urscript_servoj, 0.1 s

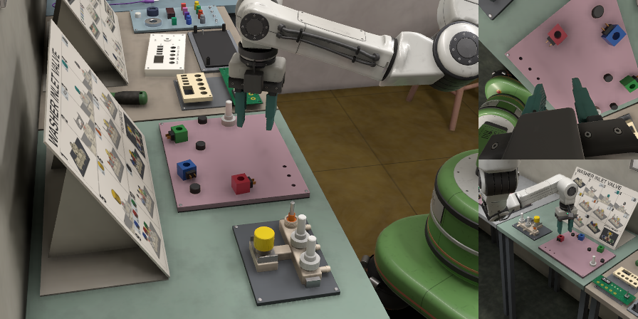R joints -43 44 77 98 -44 -105 -85, 760 -97 112, 0 0 -100, 67 -74 0, 44. Torso joints 553. Base. Camera 1449 757 744, -51 -66 -55, -80 60 2
servoj([-0.7478, 0.7611, 1.3381, 1.7031, -0.7644, -1.8283, -1.4777])
rq_move(137)
set_torso([0.553])
set_base([0.000, 0.000, 0.0000])

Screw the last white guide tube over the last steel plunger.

servoj([-0.6399, 0.7386, 1.3421, 1.7106, -0.7436, -1.8301, -1.7802])
